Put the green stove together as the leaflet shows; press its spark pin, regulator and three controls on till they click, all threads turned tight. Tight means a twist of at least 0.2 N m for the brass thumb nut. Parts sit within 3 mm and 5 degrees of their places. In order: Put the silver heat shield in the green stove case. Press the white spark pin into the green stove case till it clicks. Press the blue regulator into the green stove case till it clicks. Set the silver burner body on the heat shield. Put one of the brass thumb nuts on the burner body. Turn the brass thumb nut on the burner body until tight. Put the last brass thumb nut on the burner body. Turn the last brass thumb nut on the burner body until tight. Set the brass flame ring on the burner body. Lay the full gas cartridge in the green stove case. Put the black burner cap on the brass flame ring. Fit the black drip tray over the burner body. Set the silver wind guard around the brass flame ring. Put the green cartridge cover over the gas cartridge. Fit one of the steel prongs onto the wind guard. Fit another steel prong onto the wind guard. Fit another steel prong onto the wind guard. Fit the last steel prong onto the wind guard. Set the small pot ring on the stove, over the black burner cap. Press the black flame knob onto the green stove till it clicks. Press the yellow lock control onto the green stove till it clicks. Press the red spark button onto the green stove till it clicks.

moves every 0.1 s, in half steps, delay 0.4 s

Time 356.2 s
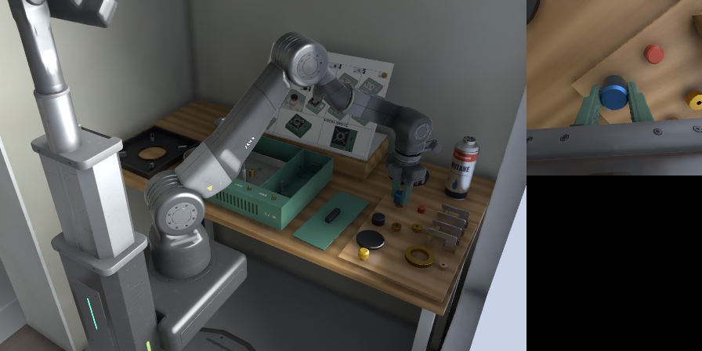C533 R593699524500600500542500409032e517589508

R385442494500478500500
R377452492500478500500
R374458492498478501500
R373460493498476501500
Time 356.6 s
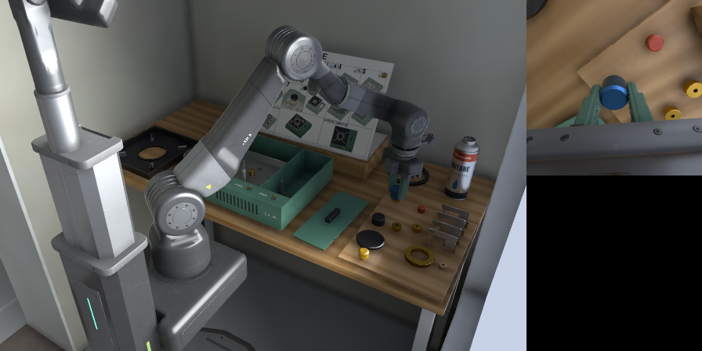C533 R586691524500600500546500411032e507579505

R373462493501476502500
R373462493501476502500
R371464494499476503500
R371470494498476501500
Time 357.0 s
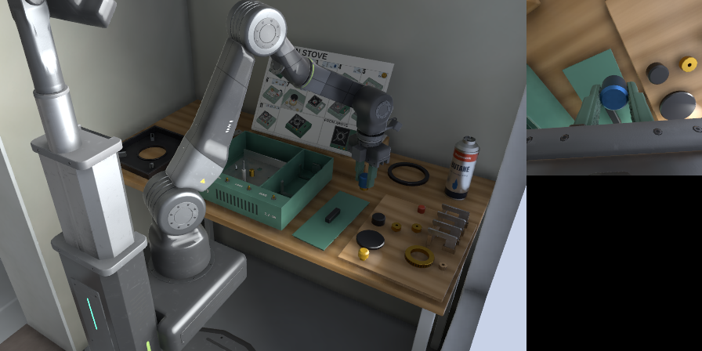C533 R560681523501600500560499420032e486565499

R371486494500476500500
R375510493501478502500
R401552493501482502500
R434582497498488501500
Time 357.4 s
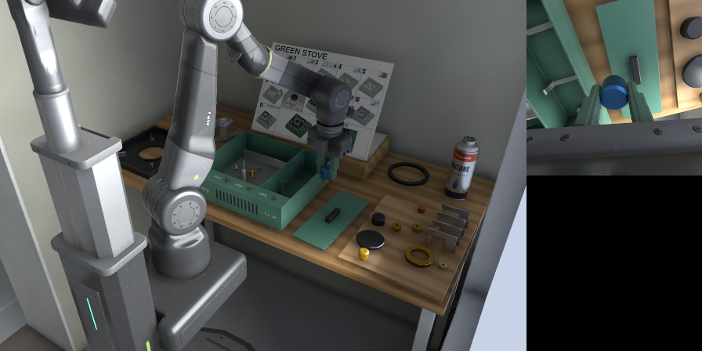C533 R533673521500600500573499432032e464557490

R467580500498494501500
R488556500
R499528498
hold
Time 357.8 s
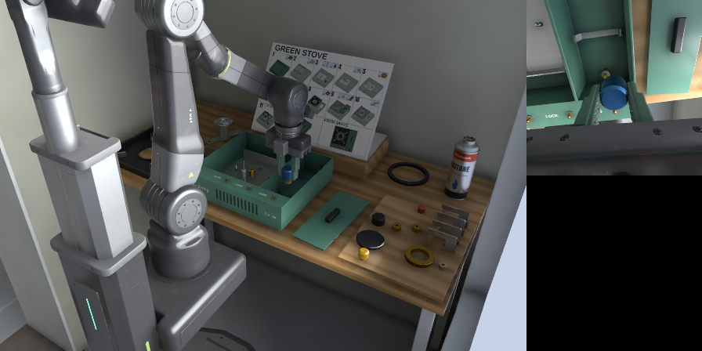C533 R510679519501600500583499444032e456555486

hold
hold
hold
hold
